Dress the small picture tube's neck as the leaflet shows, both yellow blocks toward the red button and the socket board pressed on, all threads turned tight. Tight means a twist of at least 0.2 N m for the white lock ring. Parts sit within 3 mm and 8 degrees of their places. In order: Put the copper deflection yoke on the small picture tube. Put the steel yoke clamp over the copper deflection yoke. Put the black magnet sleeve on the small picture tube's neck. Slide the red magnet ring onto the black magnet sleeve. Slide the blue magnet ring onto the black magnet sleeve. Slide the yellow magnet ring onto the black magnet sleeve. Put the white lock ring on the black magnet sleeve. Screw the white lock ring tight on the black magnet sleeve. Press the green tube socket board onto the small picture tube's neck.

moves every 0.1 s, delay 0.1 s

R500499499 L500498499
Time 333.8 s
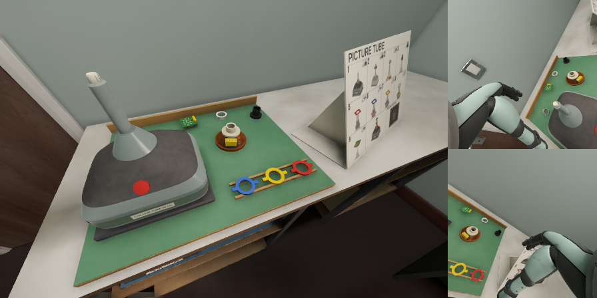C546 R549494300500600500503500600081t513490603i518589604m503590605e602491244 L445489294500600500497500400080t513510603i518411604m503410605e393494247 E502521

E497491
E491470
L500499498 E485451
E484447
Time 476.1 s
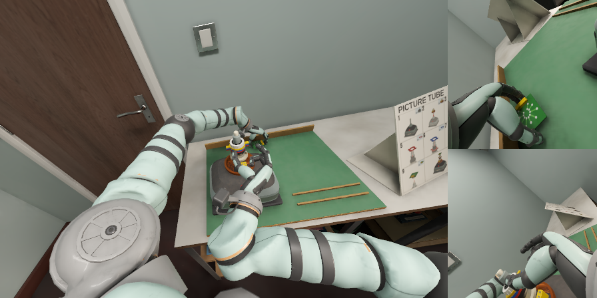C541 R504563319472488595596501528032t513509604i513570605m505537563e562574254 L523624396499600500402499481065t512500605i520422606m505422605e457555340 E544532

Lt501495500i500504500m500505500
Lt501489500i500510500m500511500
Lt500489500i500510500m500512500
Lt500499500i500499500m500501500
Lt500495500i500499500m500500499
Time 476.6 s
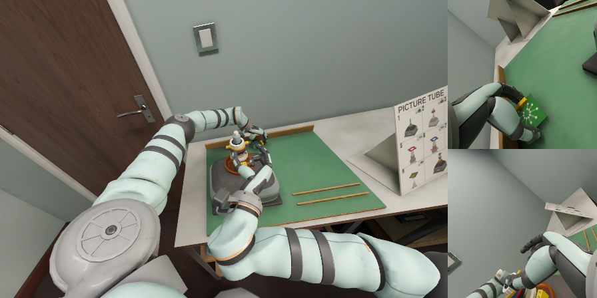C541 R504563319472488595596501528032t513509604i513570605m505537563e562574254 L523624396499600501402499481052t513494605i520429606m505429606e457555340 E544532

Lt501489500i500502500m500502499
Lt501486499i500505500m500506499
Lt500488499
Lt500488498i499509499m500508499
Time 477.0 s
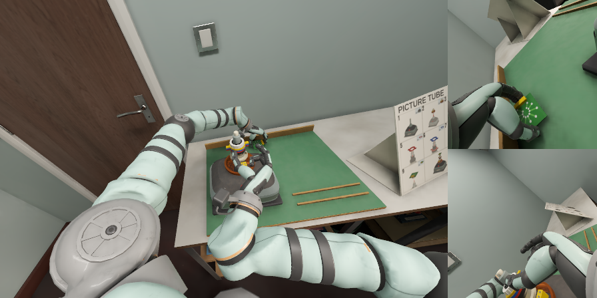C541 R504563319472488595596501528032t513509604i513570605m505537563e562574254 L523624396499600501402499481050t513491605i520427606m505429605e457555340 E544532

Lt500488498i499511499
Lt501488499i499511499m500506499
Lt501487498i499511499m500505499
Li499509500
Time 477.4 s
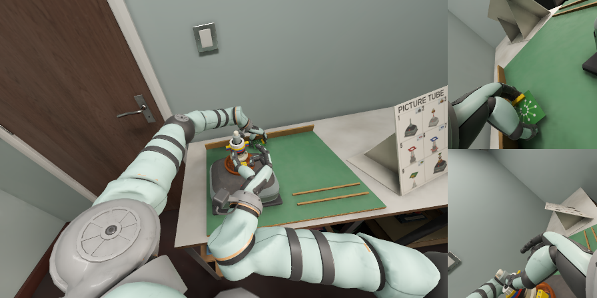C541 R504563319472488595596501528032t513509604i513570605m505537563e562574254 L523624396499600501402499481043t512488604i520431605m505435604e457555340 E544532

Lt502486498m500504500
hold
hold
Lt501493500i500504500m500501500
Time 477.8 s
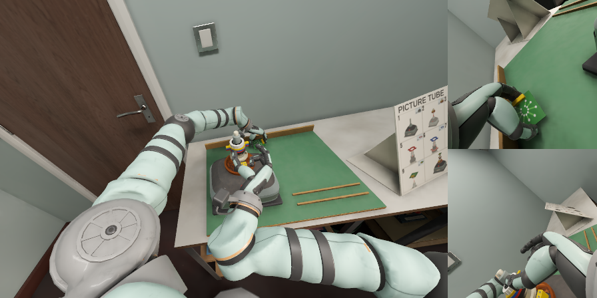C541 R504563319472488595596501528032t513509604i513570605m505537563e562574254 L523624396499600501402499481042t512489604i520431605m505436604e457555340 E544532

Lt499500500i500501500m500500499
Lt500501500i500499500m500499500
Lt500501500i500498500m500498500
Lt500501500i500497500m500497500
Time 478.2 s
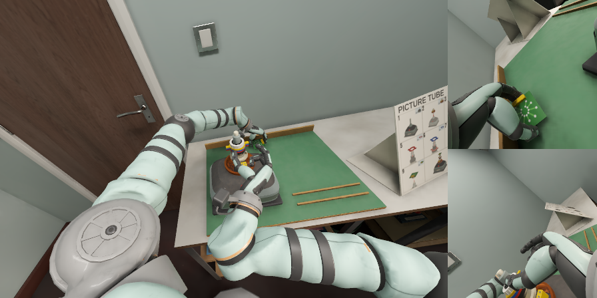C541 R504563319472488595596501528032t513509604i513570605m505537563e562574254 L523624396499600501402499481045t512491604i520430605m505436604e457555340 E544532

Lt500502500i500497500m500496500
Lt500508500i500491500m500490501
Lt500508500m500489501
Li500495500
